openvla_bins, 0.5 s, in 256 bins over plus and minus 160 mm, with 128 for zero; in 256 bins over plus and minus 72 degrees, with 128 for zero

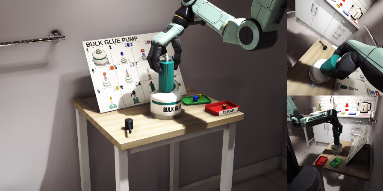R 85 -109 1520, 2 94 33, -91 16 -39, 53, tips 19 19 149, 31 91 150, 8 91 150, -13 52 67. Camera 607, -1 -94 -34

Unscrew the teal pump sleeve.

128 128 128 130 198 153 139 128 125 128 128 133 128 128 133 128 128 126 134
